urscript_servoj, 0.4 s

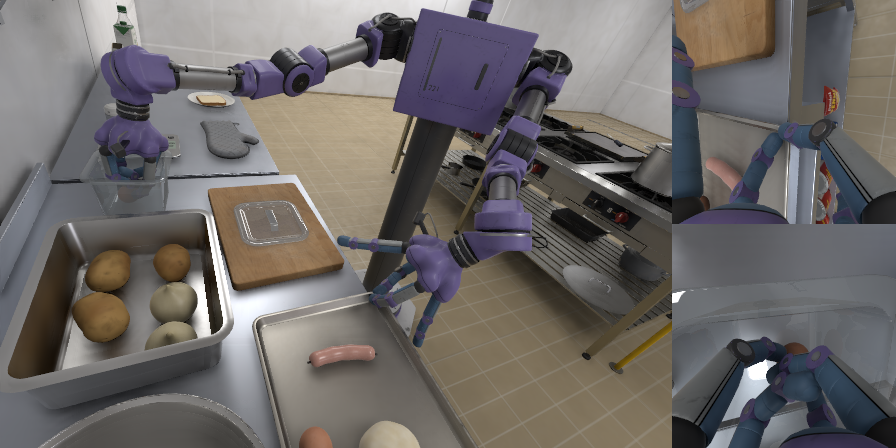R joints 62 35 29 48 -103 110, 704 -704 43, 14 -9 -99, -32 -95 4, 34, tips 0 -9 175, -14 0 154, -1 45 192, 25 0 113. L joints 57 -15 34 57 -96 27, 769 -88 20, 7 -61 -79, -97 14 -19, 0, tips 0 4 176, 135 0 167, 0 -16 177, -135 0 167. Camera 1248 -158 510, -81 -8 -58, -23 96 18
servoj([1.0810, 0.6106, 0.5062, 0.8359, -1.8029, 1.9255]) # right
rq_move(210) # right
set_thumb([0.000, -0.009, 0.175]) # right
set_index([-0.014, 0.000, 0.154]) # right
set_middle([-0.001, 0.045, 0.192]) # right
set_ring([0.025, 0.000, 0.113]) # right
servoj([1.0022, -0.2578, 0.5881, 0.9981, -1.6809, 0.4730]) # left
rq_move(255) # left
set_thumb([0.000, 0.004, 0.176]) # left
set_index([0.135, 0.000, 0.167]) # left
set_middle([0.000, -0.016, 0.177]) # left
set_ring([-0.135, 0.000, 0.167]) # left

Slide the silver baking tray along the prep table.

servoj([1.0961, 0.6095, 0.4706, 0.8242, -1.7826, 1.9073]) # right
rq_move(230) # right
set_thumb([0.000, -0.004, 0.172]) # right
set_index([-0.016, 0.000, 0.152]) # right
set_middle([-0.001, 0.032, 0.190]) # right
set_ring([0.026, 0.000, 0.114]) # right
servoj([1.0014, -0.2578, 0.5900, 0.9986, -1.6829, 0.4744]) # left
set_thumb([0.000, -0.010, 0.166]) # left
set_index([0.130, 0.000, 0.171]) # left
set_middle([0.000, 0.009, 0.160]) # left
set_ring([-0.130, 0.000, 0.171]) # left
